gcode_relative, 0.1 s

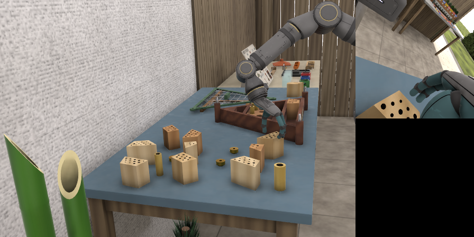R 431 200 82, 0 0 -100, -80 60 0, 56, tips 12 5 105, 20 73 106, 5 73 105. Base. Camera 291 1367 491, 35 -89 -28, -93 -35 -8

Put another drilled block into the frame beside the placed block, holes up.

G91 G1 X-0.3 Y-0.3 Z-3.2 A0.0 B0.0 C0.0 S56.0
